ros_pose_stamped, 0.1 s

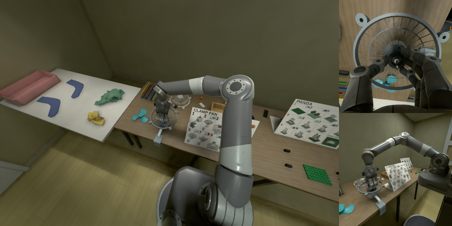R 492 391 124, 1 0 -100, -99 -13 -1, 42, tips 0 -30 177, 30 22 177, 0 35 179, -30 23 177. Base. Camera 11 181 852, 58 20 -79, 32 -95 0
pose: {position: {x: 0.4922, y: 0.3909, z: 0.1244}, orientation: {x: -0.751, y: 0.660, z: -0.004, w: 0.001}}
gripper: {position: 0.0421}
thumb: {thumb_x: 0.0000, thumb_y: -0.0301, thumb_z: 0.1766}
index: {index_x: 0.0303, index_y: 0.0222, index_z: 0.1769}
middle: {middle_x: 0.0000, middle_y: 0.0353, middle_z: 0.1789}
ring: {ring_x: -0.0303, ring_y: 0.0232, ring_z: 0.1771}
base: {forward: 0.0000, left: 0.0000, turn_left: 0.000}

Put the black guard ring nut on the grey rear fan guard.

pose: {position: {x: 0.4925, y: 0.3912, z: 0.1230}, orientation: {x: -0.751, y: 0.660, z: 0.001, w: -0.007}}
gripper: {position: 0.0272}
thumb: {thumb_x: 0.0000, thumb_y: -0.0204, thumb_z: 0.1741}
index: {index_x: 0.0303, index_y: 0.0219, index_z: 0.1768}
middle: {middle_x: 0.0000, middle_y: 0.0200, middle_z: 0.1759}
ring: {ring_x: -0.0303, ring_y: 0.0230, ring_z: 0.1772}
